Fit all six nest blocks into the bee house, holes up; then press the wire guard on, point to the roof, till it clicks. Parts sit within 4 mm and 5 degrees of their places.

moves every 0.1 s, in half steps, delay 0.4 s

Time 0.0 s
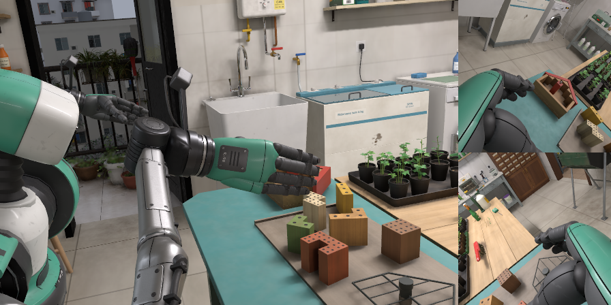C516 R514554411548541577585500447096t515488623i521606624m504606625r487607622l472604602e477562309 L430551532585545472472493404096t515512623i521394624m504394625r487393622l472396602e351607507

hold
B500502500
B502506501
B504513502
B506520503
B507527504
B508532506
B510538507
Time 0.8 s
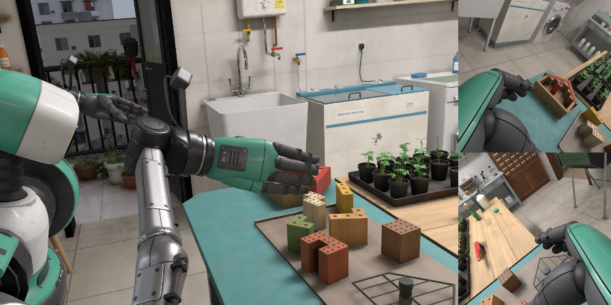C516 R514554413548541577585501447096t515488623i521606624m504606625r487607622l472604602e477562310 L430551533585545472472493404096t515512623i521394624m504394625r487393622l472396602e351607508

B512543507
B513548507
B514553508
B515558509
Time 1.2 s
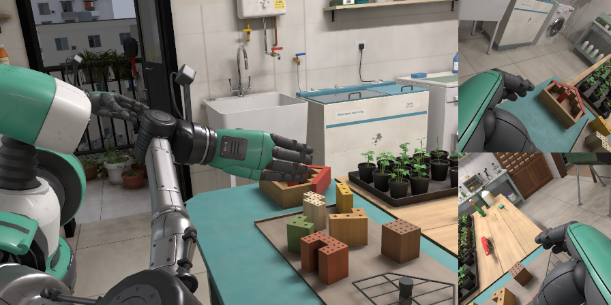C516 R514554428547541578586501448096t515488623i521606624m504606625r487607622l472604602e479562322 L428551547585545473474493404096t515512623i521394624m504394625r487393622l472396602e350607519

B516561510
B517564511
B518566511
B518568511
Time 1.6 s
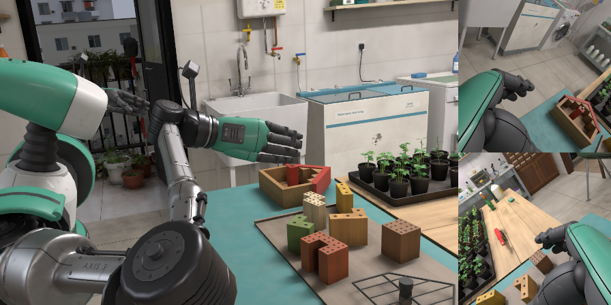C516 R514554453545541579587501450096t515488623i521606624m504606625r487607622l472604602e481562346 L425551571586545475476493403096t515512623i521394624m504394625r487393622l472396602e347607540

B518570511
B518571511
B519570511
B519570512
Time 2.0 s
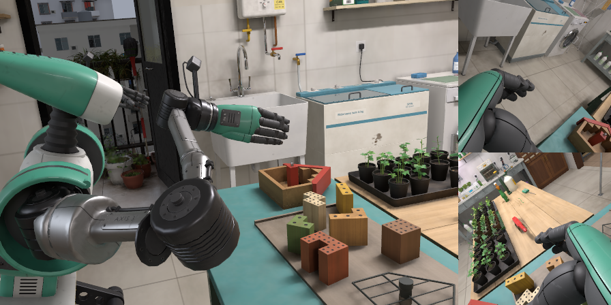C516 R512554487543541580588500453096t515488623i521606624m504606625r487607622l472604602e483562378 L420551601587545478479493402096t515512623i521394624m504394625r487393622l472396602e343607567

B518569512
B517567511
B517564510
B517561510
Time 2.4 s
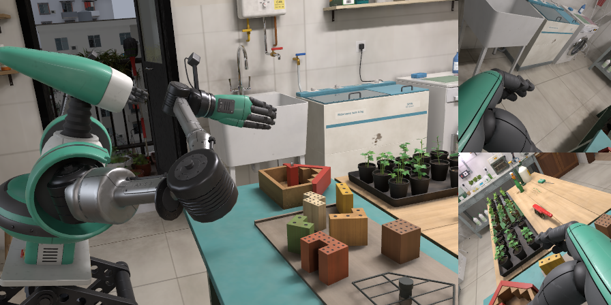C516 R509554523540541582590500456096t515488623i521606624m504606625r487607622l472604602e483562413 L412552634587545481482493402096t515512623i521394624m504394625r487393622l472396602e337607597

B516558509
B514554509
B513549508
R498498496 B512544507
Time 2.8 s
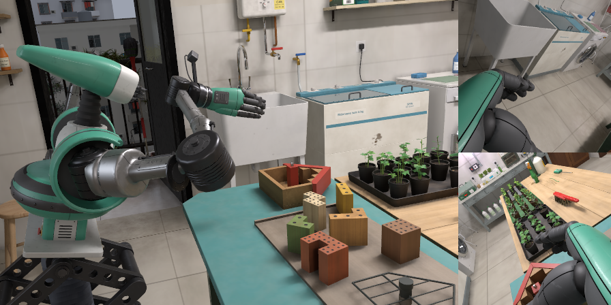C516 R504554561537541583591500459096t515488623i521606624m504606625r487607622l472604602e483562454 L404552669588545484486493401096t515512623i521394624m504394625r487393622l472396602e329607633

B510539506
B509534506
B508527505
B506521503
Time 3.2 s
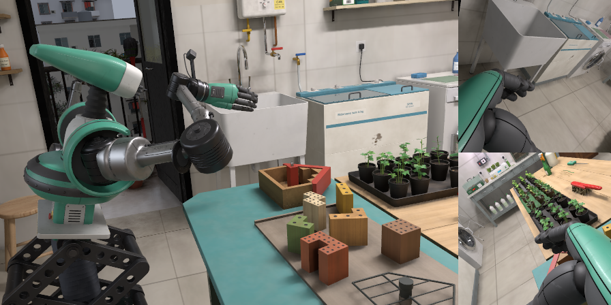C516 R501554584535541584592500461096t515488623i521606624m504606625r487607622l472604602e482562474 L398552690588545486488493401096t515512623i521394624m504394625r487393622l472396602e325607649

B504515502
B502508501
hold
hold
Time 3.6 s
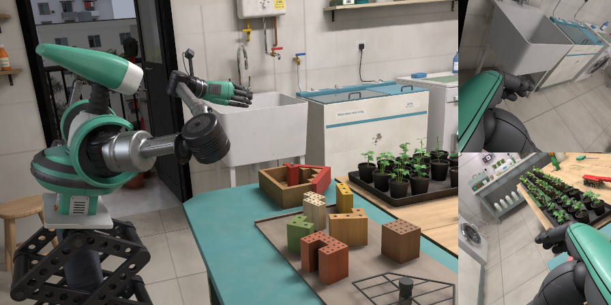C516 R498554602534542585593500463096t515488623i521606624m504606625r487607622l472604602e481562493 L394552705589545488490493401096t515512623i521394624m504394625r487393622l472396602e321607666

R500498496
R498486500e500502504 L498488500e515498511
R494466501500500498500e499494508 L494472501500500498500e528488519
R494452499e495482509 L496454498e532474523
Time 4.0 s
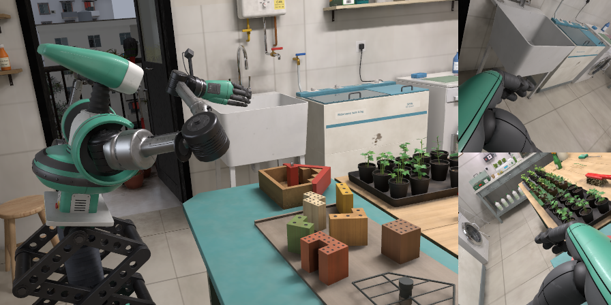C516 R498554603534541585593500463096t515488623i521606624m504606625r487607622l472604602e480562496 L393552707589545488490493401096t515512623i521394624m504394625r487393622l472396602e320607668

R498450496e493478507 L498450496e532464523
R502454498e490476505 L502452498e530462519
R504468502e490478503 L504464502e529470511
R504486504500500502500e490486499 L506482503500500502500e530482503
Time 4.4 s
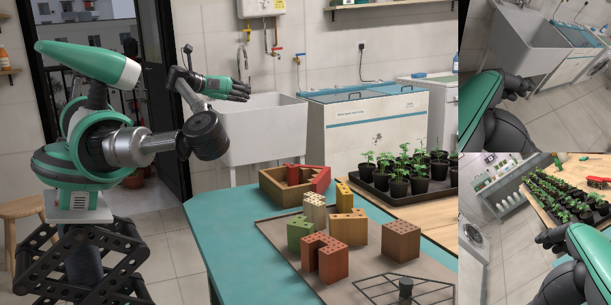C516 R497549603534541585593500463096t515488623i521606624m504606625r487607622l472604602e480561496 L393547707589544488490493401096t515512623i521394624m504394625r487393622l472396602e323606670

R504500502e494500501 L506498501e526496501
Le514502503
hold
hold
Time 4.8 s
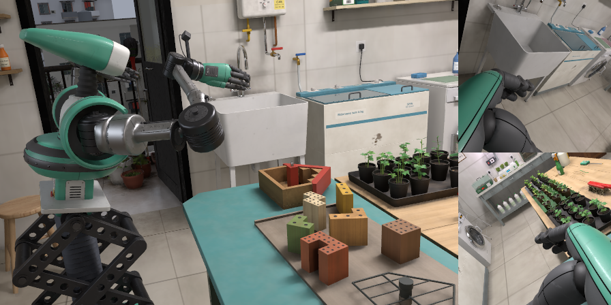C516 R497540603534541585593500463096t515488623i521606624m504606625r487607622l472604602e478556498 L393538706589544488490493401096t515512623i521394624m504394625r487393622l472396602e330599674

R500496500 L498496500
hold
Ri501500500r500494501l500499500
Ri502500500m501500500r500467498l502482507
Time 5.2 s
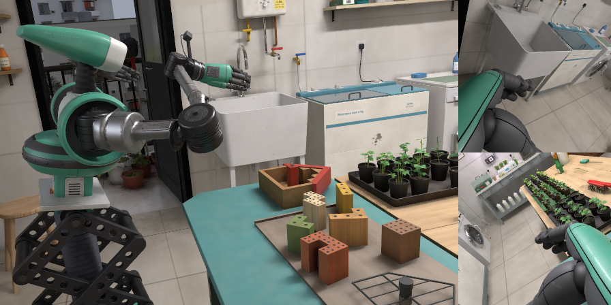C516 R498541603533541585593501463096t515488623i521606624m504606625r487607622l472604602e478557498 L393538707589545488490493401096t515512623i521394624m504394625r487393622l472396602e333599674

Rm502500500r502439474l505451500
Ri502500500m502500500r502446453l507438474
Rr504471452l505458454
Rr502493474
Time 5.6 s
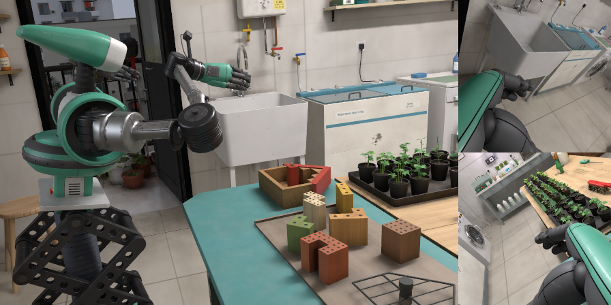C516 R498541603533541585593500463096t515488623i522605624m504606625r487595623l472599605e478556498 L393538707589545488490493401096t515512623i521394624m504394625r487393622l472396602e333599674

Rr500499492l501500481
Rr500500495l501501493
R498500500r500501496
R498502504500498502500
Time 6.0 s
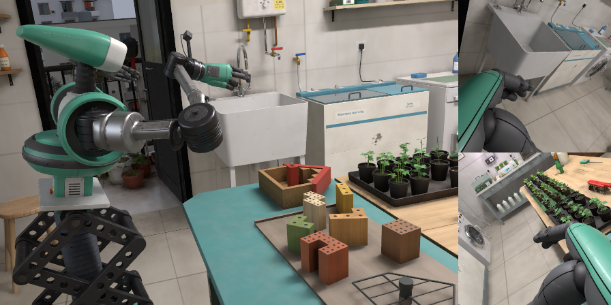C516 R498541603533541585593500463096t515488623i524605624m506606625r490540571l478538567e478556498 L393538707589545488490493401096t515512623i521394624m504394625r487393622l472396602e333599674

R497508512503496508500
R498514520508492515500e500500502
R495520529510488521500e500500498
R493524535513486527500e500502500
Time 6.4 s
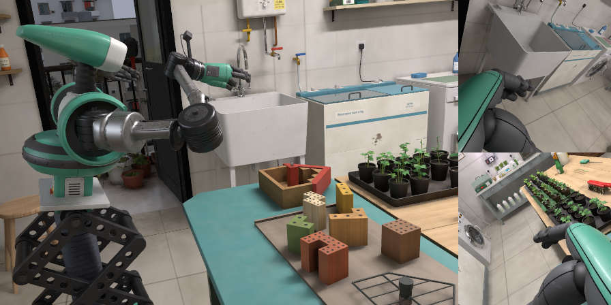C516 R498541603533541585593501463096t515488623i524605624m506606625r490540567l479539560e478556498 L393538707589545488490493401096t515512623i521394624m504394625r487393622l472396602e333599674

R490528539518484534500e500506502
R487530546522482542500e500508500
R485528550527482550500e500508502
R483522550532482557500e500508502
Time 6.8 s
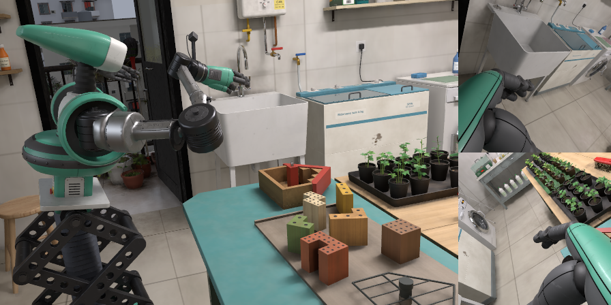C516 R496545610520539590594518472096t515488623i524605624m506606625r490540567l479539560e478557498 L393538707589545488490493401096t515512623i521394624m504394625r487393622l472396602e333598674

R483518550537484567500e500510502
R487508548540488574500e500510504
R496496545544492580500e500510504
R512486539551498587500e500512502
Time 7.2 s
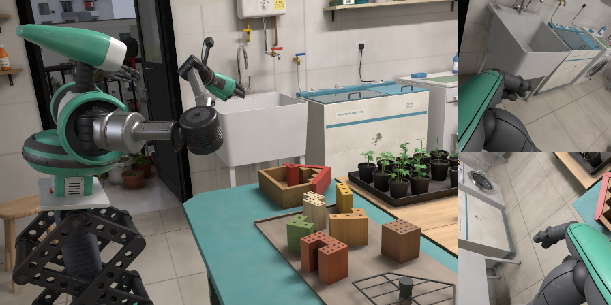C516 R492551621496523597583554491096t515488623i524605624m506606625r490540567l479539560e478559499 L393538707589545488490493401096t515512623i521394624m504394625r487393622l472396602e333599674

R532476533556504595500e500514502
R553468523558510599500e500514504
R579468510561516602500e500514504
R608472493565522604500e500514504
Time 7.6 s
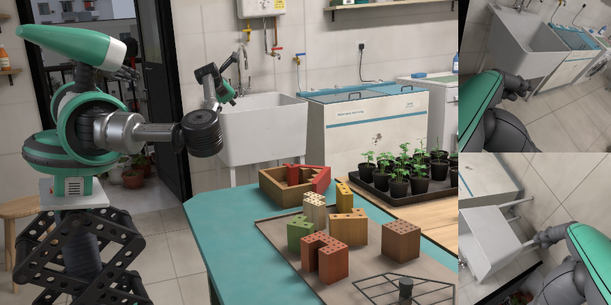C516 R490550630487490599546587515096t515488623i524605624m506606625r490540567l479539560e478560500 L393538707589545488490493401096t515512623i521394624m504394625r487393622l472396602e333598674

R636482476567530604500e500516504
R658500456569536604500e498516504
R672522432570544599500e498516504
R678544408572550595500e498514504
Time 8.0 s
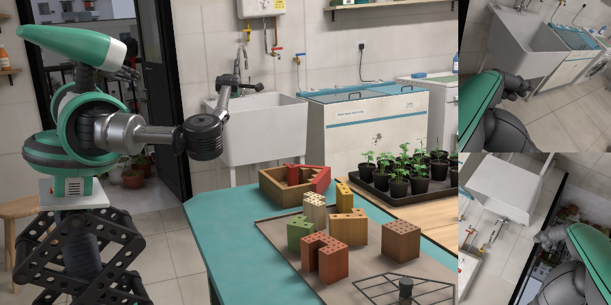C516 R509541633528447580476577559096t515488623i524605624m506606625r490540567l479539560e478564501 L393538707589545488490493401096t515512623i521394624m504394625r487393622l472396602e333599674

R679568383571560589500e501512506
R667578366570568579500e501506510
R648582354563572570500e504502516
R619580349552574559500e504498516
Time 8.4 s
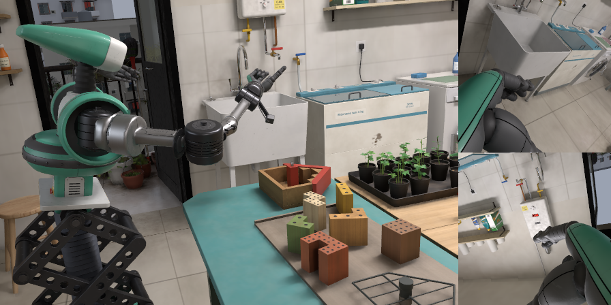C516 R541543621579455542463519591096t515488623i524605624m506606625r490540567l479539560e478566502 L393538707589545488490493401096t515512623i521394624m504394625r487393622l472396602e333598674

R591582348544574554500e506494518
R564582355535572551500e506490519
R538582363531568549500e504490518
R515582376527564548500e504492518
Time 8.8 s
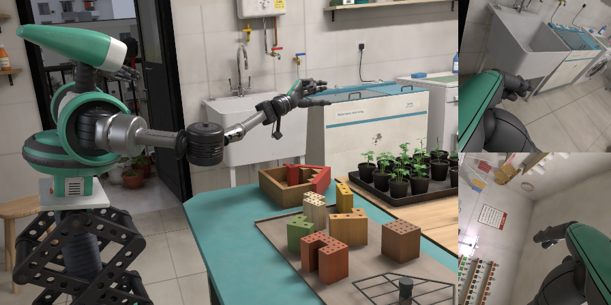C516 R577561590599501483516463592096t515488623i524605624m506606625r490540567l479539560e479568504 L393538707589545488490493401096t515512623i521394624m504394625r487393622l472396602e333598674

R495578390523560544500e504492516
R481572407520554542500e504492516
R472562422518548538500e503492514
R466552439516540535500e501494512
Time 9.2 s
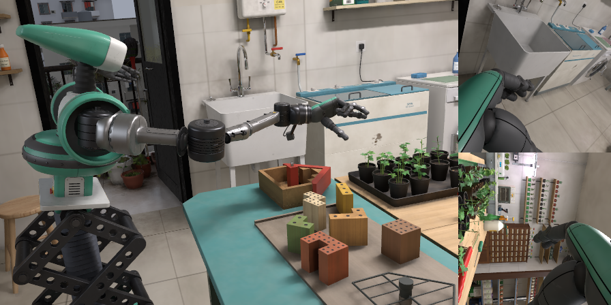C516 R588583554565548441576462552096t515488623i524605624m506606625r490540567l479539560e480566508 L393538707589545488490494401096t515512623i521394624m504394625r487393622l472396602e333598674

R463542453513534531500e501494510
R466532463511528527500e501494510
R471526473508522521500e503496508
R478518482506518516500
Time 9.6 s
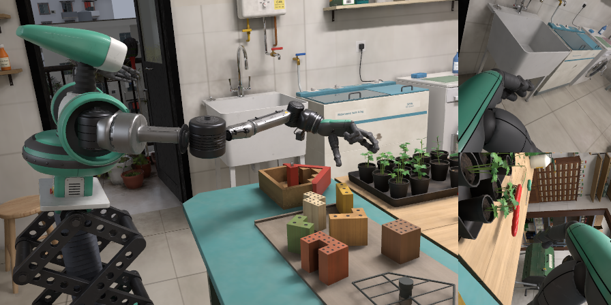C516 R582597538529568432596479520096t515488623i524605624m506606625r490540567l479539560e480565510 L393538707589545488490493401096t515512623i521394624m504394625r487393622l472396602e333598674

R485510489503512510500
R492504497503504506500
hold
hold
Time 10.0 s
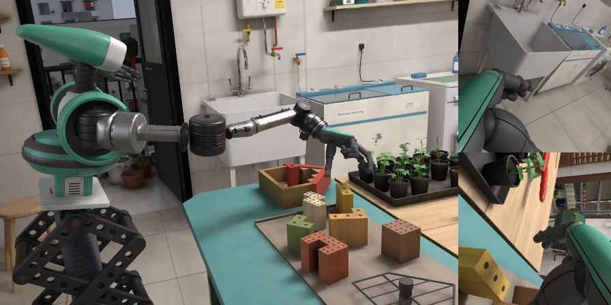C516 R574605530501576435600498498096t515488623i524605624m506606625r490540567l479539560e480564512 L393538707589545488490493401096t515512623i521394624m504394625r487393622l472396602e333599674

hold
R500502500t500505501i500492501m500495500
R500504500t500510501i500486501m500489500
R500504500t500511501i500486500m500488500
R500504500t500513500i500489500m500488500
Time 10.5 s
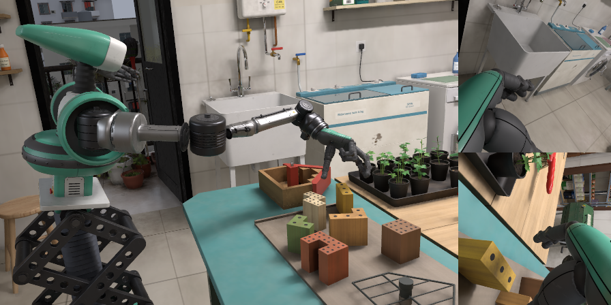C516 R573605530498577436600500496096t515488623i524605624m506606625r490540567l479539560e480564512 L393538707589545488490493401096t515512623i521394624m504394625r487393622l472396602e333598674

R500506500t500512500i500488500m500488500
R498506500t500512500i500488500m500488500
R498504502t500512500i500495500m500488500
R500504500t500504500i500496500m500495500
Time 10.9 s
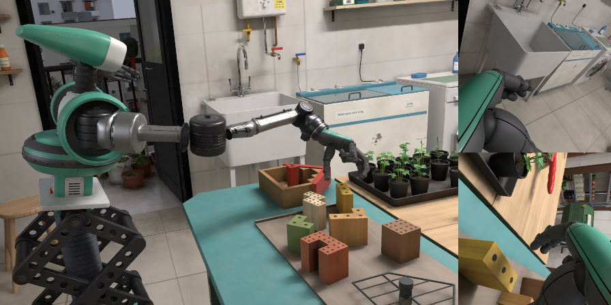C516 R573606530498577436600500497075t515501624i524589625m506593625r490540567l479539560e480565512 L393538707589545488490493401096t515512623i521394624m504394625r487393622l472396602e333598674

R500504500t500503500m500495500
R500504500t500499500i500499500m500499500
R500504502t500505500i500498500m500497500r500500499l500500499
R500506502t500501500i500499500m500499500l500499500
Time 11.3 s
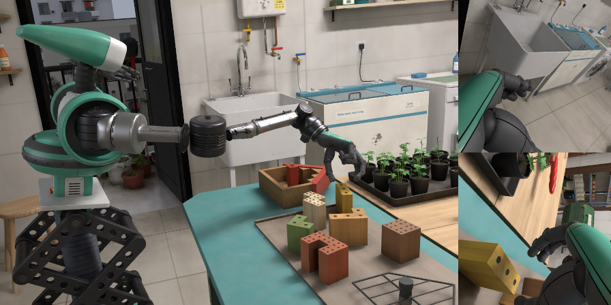C516 R573608530498577436600500497050t515514624i524579625m506579625r490540567l479539560e480565513 L393538707589545488490493401096t515512623i521394624m504394625r487393622l472396602e333598674

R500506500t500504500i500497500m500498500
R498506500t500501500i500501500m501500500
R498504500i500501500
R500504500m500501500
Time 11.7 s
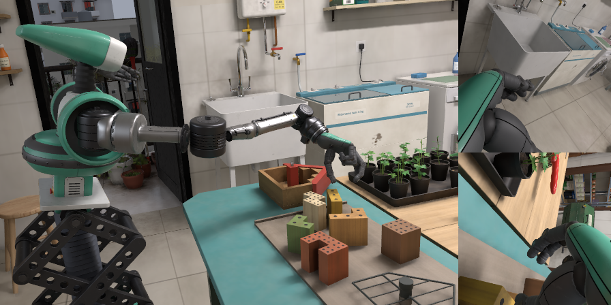C516 R573609530498577436600500497045t515516624i524576625m506577625r490540566l479539559e480566513 L393538707589545488490493401096t515512623i521394624m504394625r487393622l472396602e333598674

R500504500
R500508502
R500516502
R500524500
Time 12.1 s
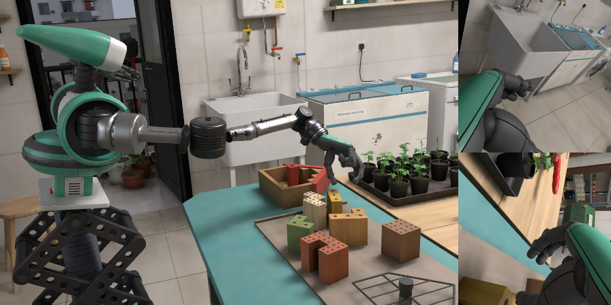C516 R573610530498577436600500497044t515517624i524577625m507576625r490540566l479539560e480566513 L393538707589545488490493401096t515512623i521394624m504394625r487393622l472396602e333598674

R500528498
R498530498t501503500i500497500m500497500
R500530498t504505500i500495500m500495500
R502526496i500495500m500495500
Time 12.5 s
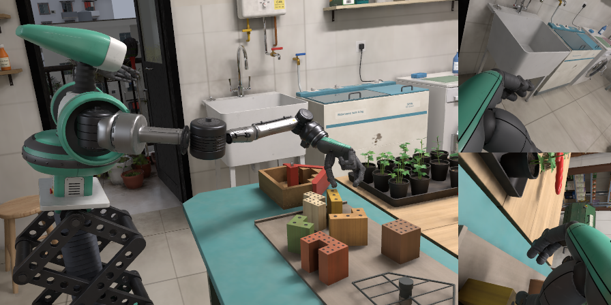C516 R573613531498577436600500497044t514517624i524577625m506577625r490540566l479539560e480568514 L393538707589545488490493401096t515512623i521394624m504394625r487393622l472396602e333598674

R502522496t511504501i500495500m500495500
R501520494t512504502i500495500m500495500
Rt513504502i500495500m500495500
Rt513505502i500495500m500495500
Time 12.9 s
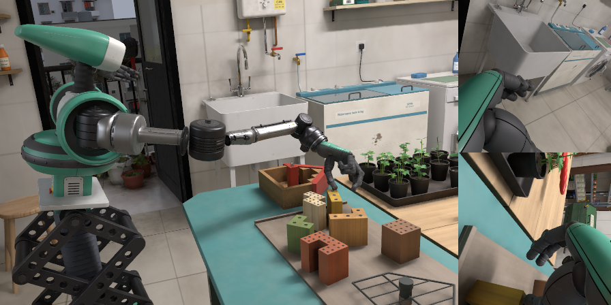C516 R573616531498576436600500497039t503519623i524573625m506573625r490540566l479539560e480569515 L392538707589544488490493401096t515512623i521394624m504394625r487393622l472396602e333598674

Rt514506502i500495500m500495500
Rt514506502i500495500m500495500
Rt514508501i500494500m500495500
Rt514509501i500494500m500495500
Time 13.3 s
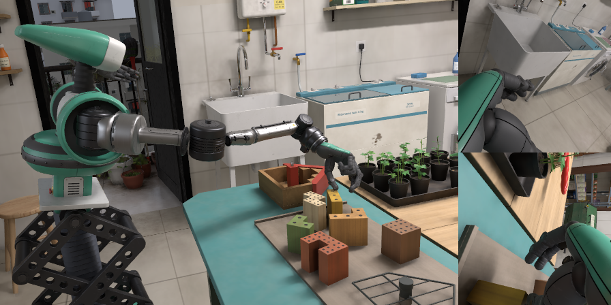C516 R572616531497576435600501497030t501521623i524566625m506566625r490540566l479539560e480569515 L393538707589544488490493401096t515512623i521394624m504394625r487393622l472396602e333599674

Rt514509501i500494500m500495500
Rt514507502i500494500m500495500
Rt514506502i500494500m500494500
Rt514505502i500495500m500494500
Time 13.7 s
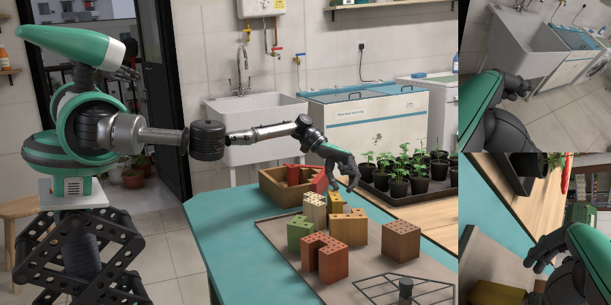C516 R572616531497576435600501497019t501526623i524559626m506560626r490540566l479539560e480569515 L392538707589544488490493401096t515512623i521394624m504394625r487393622l472396602e333599674

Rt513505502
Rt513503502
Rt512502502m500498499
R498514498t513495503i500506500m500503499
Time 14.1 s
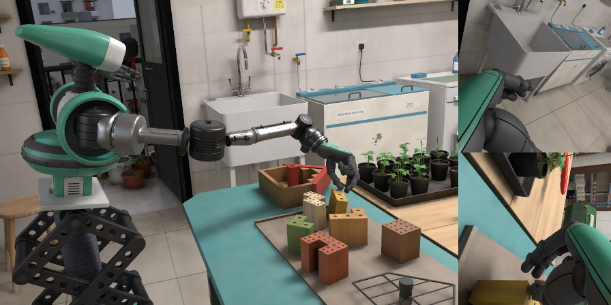C516 R573616531498576435600500497003t502536622i524553626m506554626r490540566l479539560e480569515 L393538707589545488490493401096t515512623i521394624m504394625r487393622l472396602e333599674

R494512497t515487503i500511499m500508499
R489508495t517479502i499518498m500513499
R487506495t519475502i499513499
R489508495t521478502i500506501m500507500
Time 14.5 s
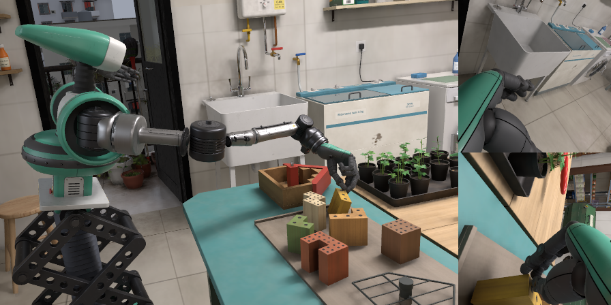C516 R573616531498576435600500497000t503543622i524552626m507554627r490540566l479539560e480569515 L393538707589545488490493401096t515512623i521394624m504394625r487393622l472396602e333598674

R491508495t522488501i500501501
R490508497t522490501
R488508497t522493501
R488508497t522497501
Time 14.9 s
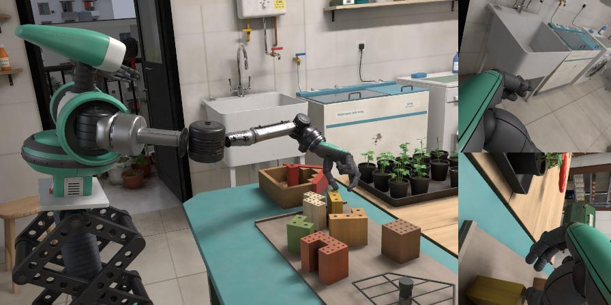C516 R571615530498576435600500497028t508525622i523568625m507567625r490540566l479539560e480569511 L393538707589544488490493401096t515512623i521394624m504394625r487393622l472396602e333598674

R490508497t521502501
R492506497t519506500
R494502499t516509500
R498496500t514503499i500506500m500506500e501490492
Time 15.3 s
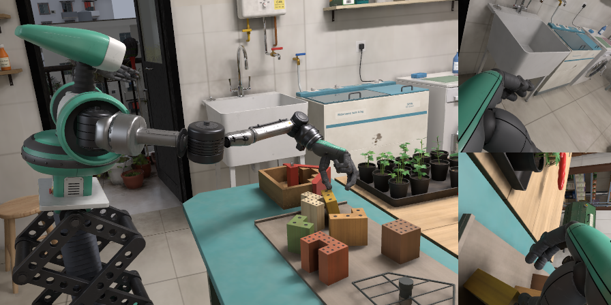C516 R568613529497576436600501497039t515514624i523568625m507568626r490540566l479539560e479569508 L393538707589544488490493401096t515512623i521394624m504394625r487393622l472396602e333598674

R502486500t511502499
R502478500
R500472500t498496500i500507500m500507500
R498472500t488496501
